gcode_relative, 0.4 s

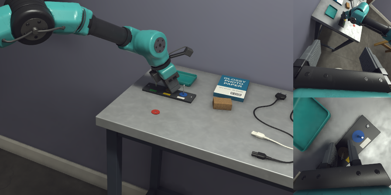R 865 89 30, 45 16 -88, 34 -94 0, 27. L 507 351 321, 72 -46 -52, -34 -89 31, 94. Camera 658 -1006 608, 9 86 -49, 100 -8 4

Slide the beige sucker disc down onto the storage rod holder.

T1 G91 G1 X0.1 Y-0.2 Z3.9 A0.0 B0.0 C0.0 S42.1
